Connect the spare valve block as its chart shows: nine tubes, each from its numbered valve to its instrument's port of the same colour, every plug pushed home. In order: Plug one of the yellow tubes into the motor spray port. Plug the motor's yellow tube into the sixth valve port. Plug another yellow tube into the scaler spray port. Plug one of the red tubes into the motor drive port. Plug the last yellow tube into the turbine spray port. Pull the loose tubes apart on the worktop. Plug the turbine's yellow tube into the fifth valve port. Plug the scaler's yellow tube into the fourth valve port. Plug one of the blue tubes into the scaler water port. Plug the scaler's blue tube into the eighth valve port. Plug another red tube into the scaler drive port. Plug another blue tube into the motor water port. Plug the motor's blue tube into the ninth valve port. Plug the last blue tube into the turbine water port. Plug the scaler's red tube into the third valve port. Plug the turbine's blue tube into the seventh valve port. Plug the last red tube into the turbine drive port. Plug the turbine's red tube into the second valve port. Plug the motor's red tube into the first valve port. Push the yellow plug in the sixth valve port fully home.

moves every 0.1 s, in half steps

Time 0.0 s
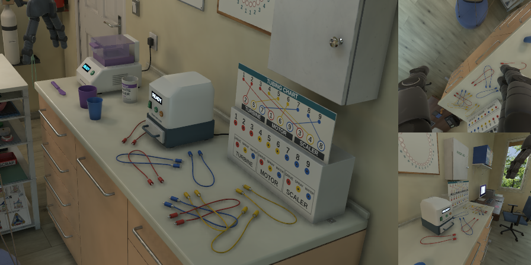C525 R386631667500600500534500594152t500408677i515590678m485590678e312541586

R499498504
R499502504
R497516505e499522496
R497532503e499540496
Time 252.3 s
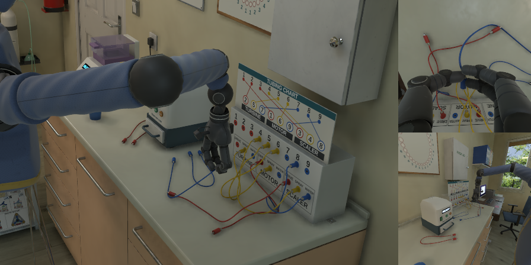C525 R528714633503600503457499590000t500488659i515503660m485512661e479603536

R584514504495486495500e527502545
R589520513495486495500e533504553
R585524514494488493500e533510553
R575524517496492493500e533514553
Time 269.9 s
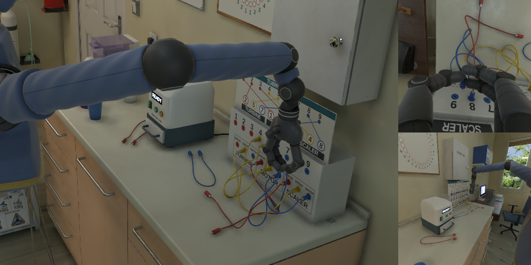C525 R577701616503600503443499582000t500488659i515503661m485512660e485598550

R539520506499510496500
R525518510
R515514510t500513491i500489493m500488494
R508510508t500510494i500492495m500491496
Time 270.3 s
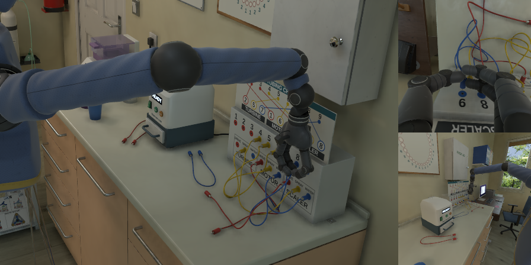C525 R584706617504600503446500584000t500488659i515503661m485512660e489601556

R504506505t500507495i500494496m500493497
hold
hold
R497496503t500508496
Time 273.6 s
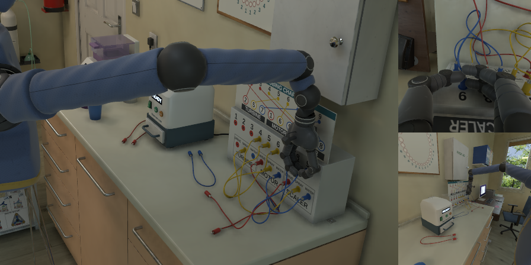C525 R590708621505600503446500584000t500488659i515503661m485512660e492603562

R509494510
R508494508499498498500
hold
hold
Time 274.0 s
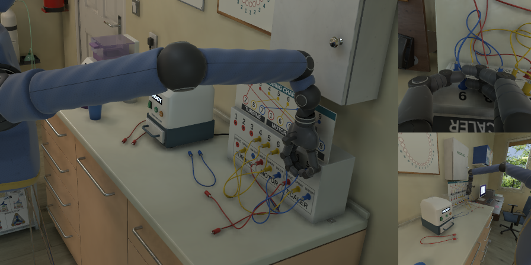C525 R590708621505600503445500584000t500488660i515503661m485512660e493603563

R499498502
hold
hold
hold
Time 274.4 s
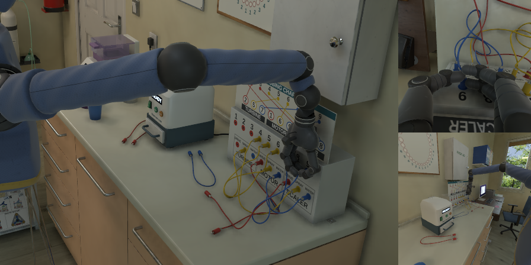C525 R590708621505600503445500584000t500488660i515503661m485512660e492603562

R496496501
hold
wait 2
R496496501
hold
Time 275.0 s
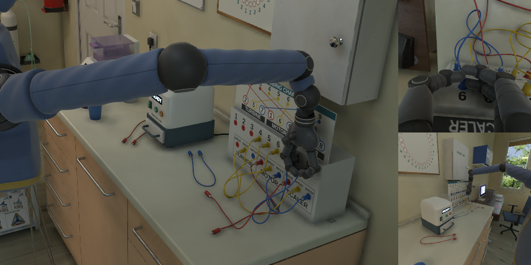C525 R590708621505600503445500583000t500488660i515503661m485512660e492603561

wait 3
R499496502t500514491i500490493m500488494
R504494507t500507494i500498496m500494496
R507494509t500498499i500509499m500501499
R507494509t500494500i500513500m500504500
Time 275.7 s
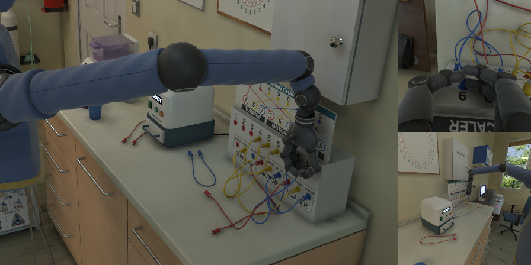C525 R590708621505600503445500584000t500488659i515506660m485513660e492603562

Rt500493500i500513500m500504500
Rt500493500i500508500m500504500
Rt500493500i500502500m500504501
Rm500504501
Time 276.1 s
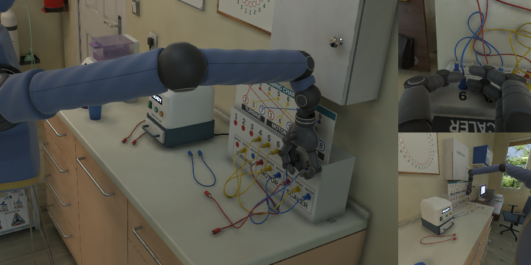C525 R590708621505600503445500584011t500483658i515517660m485515659e493603562

Rt500495501m500504501
R496496501t500501501m500501501
Rt500503500
R491496496t500503500m500501501
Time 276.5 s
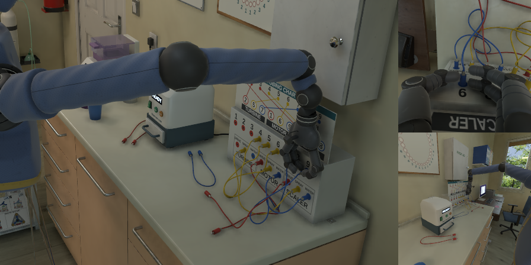C525 R591707622505600503445500583014t500480659i515517660m485517660e493603563

R491494498
R492488500
R490480501m500499500
R483474498
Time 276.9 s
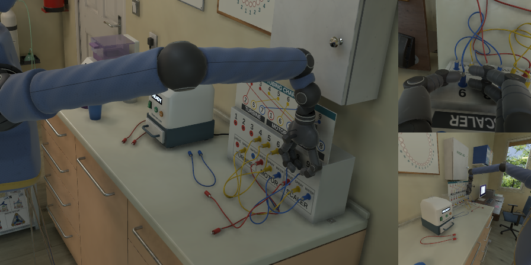C525 R590705621505600503445500583013t500482659i515517660m485518660e492602561

R471470502500496500500t500494500i500506500m500505500
R458468514501492502500
R445470536501486502500
R435480559501478504500e496484507
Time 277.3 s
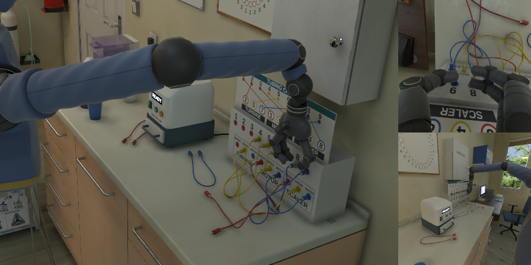C525 R581700625505600504440500580023t500476659i515522660m485522660e489599557

R428488578501474504500e500484516
R425492589501472504500e504490522
R422494594502470506500e507494527
R422496592502468506500e509494533
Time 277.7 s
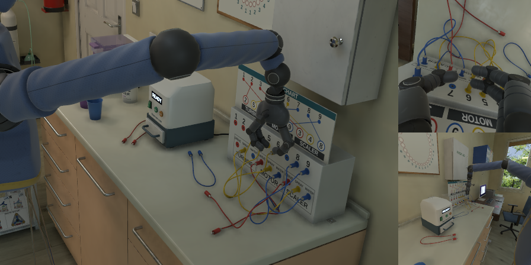C525 R565698643501600505424498565024t500476659i515522660m485523661e488594561

R422496594502468506500e510492537
R420496594502468506500e512492542
R421496596502468506500e513492548
R423498598502468506500e513494555
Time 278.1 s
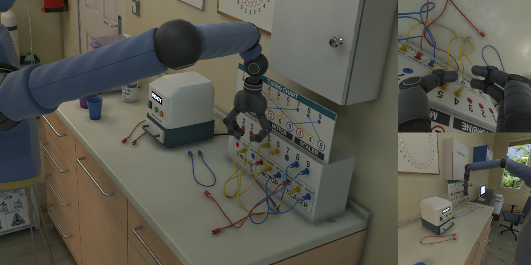C525 R548698663497600505411495545024t500476659i515522660m485523661e490591570

R425500597502468506500e514496560
R425504595502470506500e514496565
R425506597502468506500
R429510598499468504500
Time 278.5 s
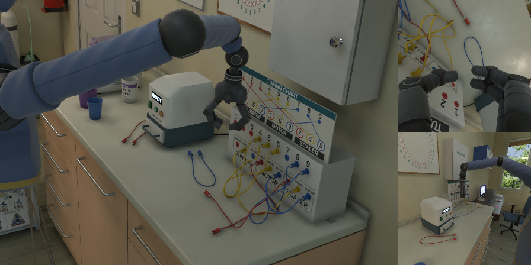C525 R532699684493600504403492523024t500476659i515522660m485523661e492589584

R432514601499466504500
R441522601499466504500e511504594
R448530599500468506500e510510599
R458536597499468504500e510518603
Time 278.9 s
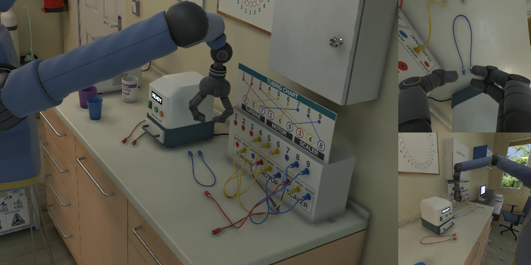C525 R519705706489599500401488497024t500476659i515522660m485523661e494589606

R470542587501472504500e508524595
R479544568501478502500e509528576
R488544547501486502500e509532556
R494544524502492499500
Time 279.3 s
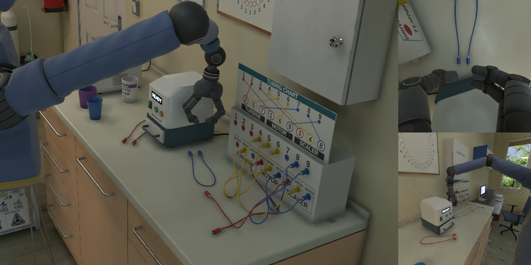C525 R515714722486599497403486480024t500476659i515522660m485523661e495593624

R496544509502496499500
R497540503
R496542501
R499542502
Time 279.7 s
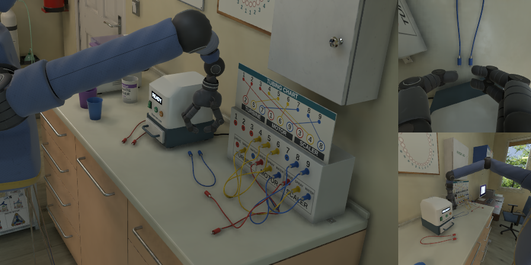C525 R514725723486599497403486478024t500476659i515522660m485523661e497600626

R499542502
R496542501
R498536501
R496532499e507522511
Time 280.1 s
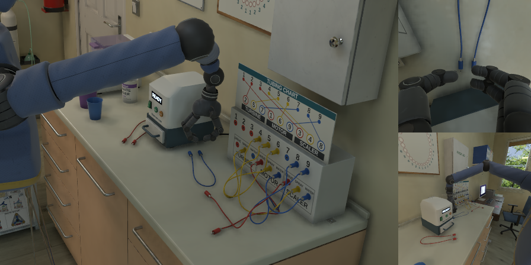C525 R514734723486599497403486478024t500476659i515522660m485523661e500606627

R496524501
R498514501
R498508501
hold
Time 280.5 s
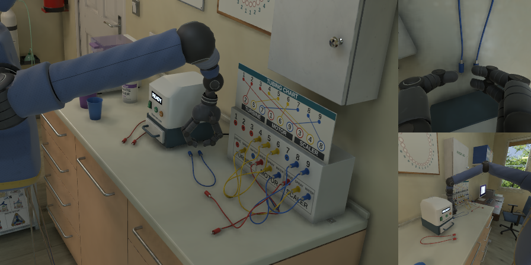C525 R514739723486599497403486478024t500476659i515522660m485523661e500608628

hold
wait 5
R498500501
hold
hold
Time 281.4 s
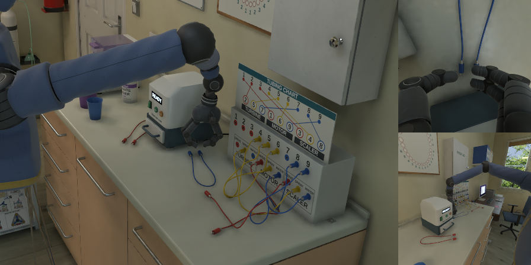C525 R515739723486599497403486478024t500476659i515522660m485523661e500608628

hold
R498502494499498498500t500502499i500499499m500499499
R503508487499494498500t500505498i500497498m500496498
R507516479501492496500t500502499i500499499m500498499
R508522477501490496500t500505499i500496499m500496499
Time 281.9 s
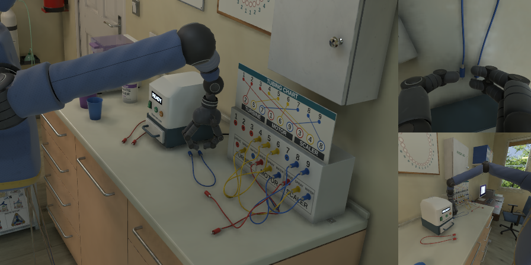C525 R516741720488599497404488475019t500479657i515521659m485520659e501609626

R504524484501494496500t500507497i500494498m500494498
R500522494t500509496i500493497m500493497
R498518501t500498501i500501501m500500501
R498514501500498500500t500494504i500503503m500504503
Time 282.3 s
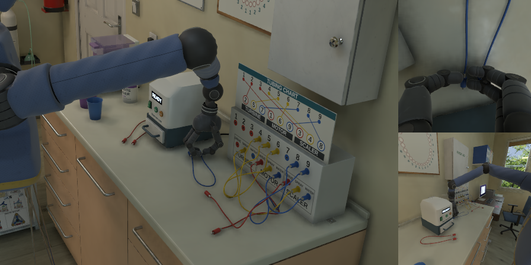C525 R517747718490599497405490472007t500486655i515515657m485515657e502611625

R498508501i500504503
hold
R496500501
Rt500506500i500496500m500497501
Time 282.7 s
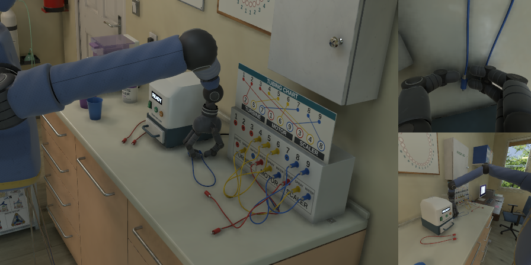C525 R517748718490599497405489471017t500479659i515519660m485518660e502612625

Rm500496501
Ri500495500m500496500
Rt500504500i500495500m500495500
Rt500503500i500495500m500496500
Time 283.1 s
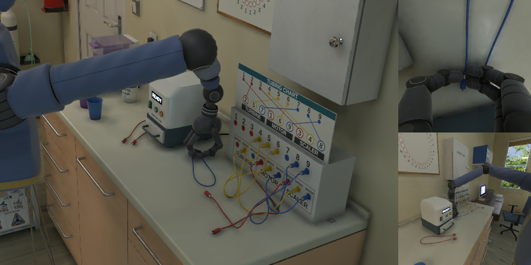C525 R517748718490599497405489471006t500485659i515514660m485513660e502612625

Rt500503500i500495500m500499501
Rt500498499i500495500m500501500
Ri500495500
Rt500498500i500495500m500501500
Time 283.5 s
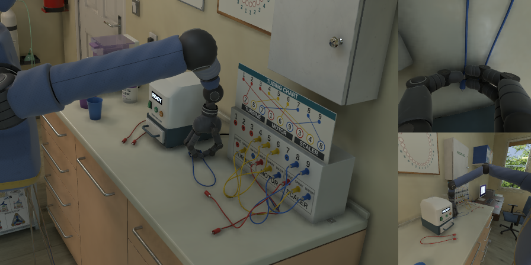C525 R517748718490599497405489471003t500485658i515508660m485513660e502612625

Ri500495500
Rt500503499i500499499m500499500
Rt500504498i500499498m500498499
Ri500499498
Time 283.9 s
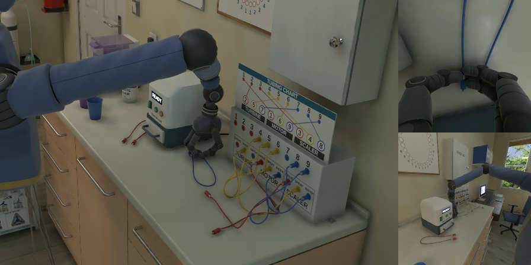C525 R517748718490599497405489471001t500486658i515506660m485513659e502612625

hold
Rt500503499i500498499m500498500
Rt500504499m500497500
Rt500504498i500497498m500497499
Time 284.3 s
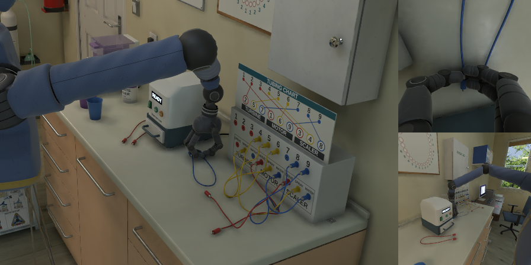C525 R517748718490599497405489471000t500486658i515506659m485513659e502612625

Rt500504498m500496499
R496496501t500505497i500496498
R496490501i500496498m500495498
R498474501
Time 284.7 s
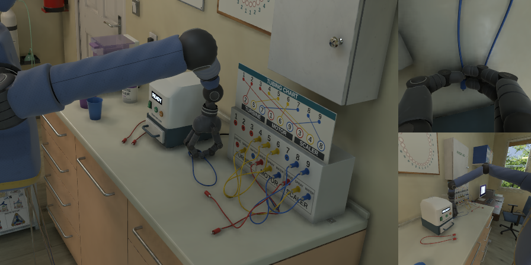C525 R517747718490599497405489471000t500487658i515505659m485513660e502612625

R498456501t500507497i500495498m500494498e491472498
R496436499499502498500t500507496m500494497
R495422497500504500500t500508496i500495497m500493497
R495412491500510500500t500508495i500494497
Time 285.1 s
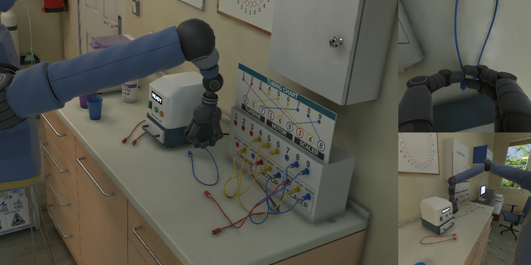C525 R517734718490600497404490473000t500487659i515504659m485513660e499603622

R495410483500516500500t500509495m500492497
R494412471499526498500i500493496m500491496e486458450
R495416458501536498500t500510494e486462435
R498422449501542498500t500511494i500493496
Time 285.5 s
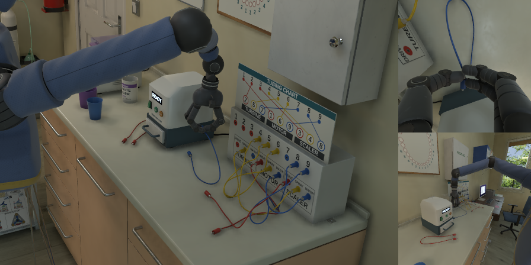C525 R516716711492600500401492492000t500487659i515504660m485512660e496594609

R504432439501548498500t500511493i500492495m500490495
R513446432501554496500
R520462428499558496500t500512493m500489495
R527480424499558496500e493508421
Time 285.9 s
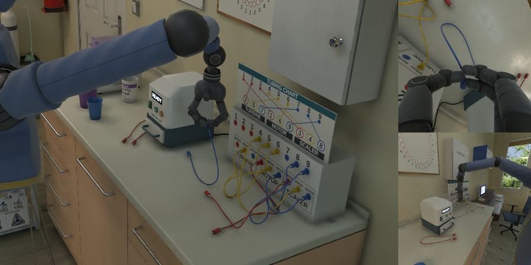C525 R519704696496600504405495532000t500488659i515503660m485512660e494591590

R531498425499556496500t500513492i500491495m500488494e493512429
R534518428498554494500
R533536433498550494500t500514491i500490494m500487493
R531552440499544496500
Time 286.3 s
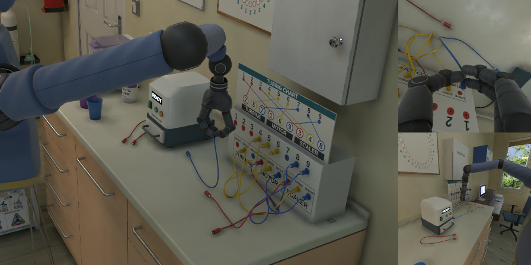C525 R527708680502600505426498567000t500488659i515503660m485513661e493596575

R530556450497538497500
R529552463497530497500t500515490i500489493m500486493e509532487
R530542479499522496500
R529530494499514496500
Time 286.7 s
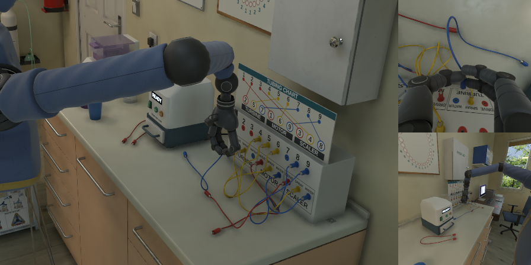C525 R535720671504600503444500583000t500488659i515503660m485513661e495603570

R530520504499508498500
R529514515
R528512519
R528510519
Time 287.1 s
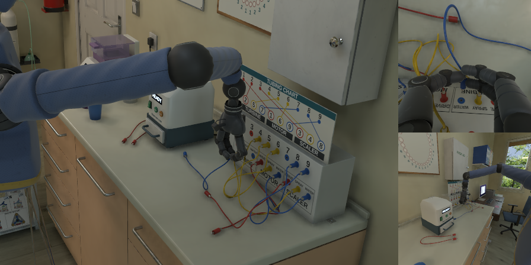C525 R542724673504600503447500585000t500488659i515503660m485512661e497606575

R530508519
R523508516
R518506514e506504523
R513502509e505502517
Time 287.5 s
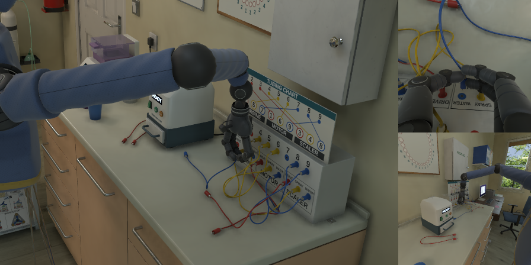C525 R548727677504600503447500585000t500488659i515502660m485512661e499608580

R506498507
R501498504
hold
hold
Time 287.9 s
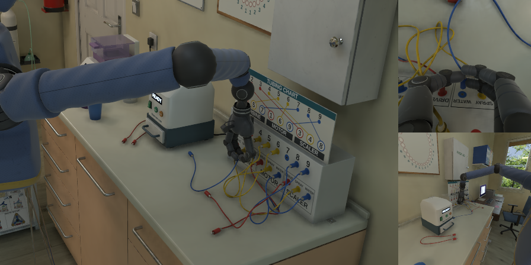C525 R549727677505600503447500585000t500488659i515502660m485512661e499608581

hold
hold
hold
hold
R501498504
